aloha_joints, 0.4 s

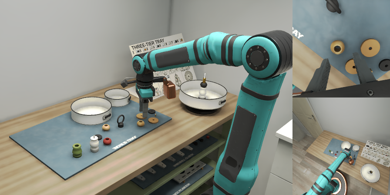R joints -40 -10 124 0 66 115, 413 294 826, 0 -1 -100, 97 26 0, 45. Camera -835 310 1497, 90 -2 -43, 0 -100 4
[-0.699, -0.180, 2.171, -0.009, 1.151, 2.014, 0.41]

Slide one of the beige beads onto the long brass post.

[-0.726, -0.174, 2.180, 0.000, 1.135, 2.036, 0.41]
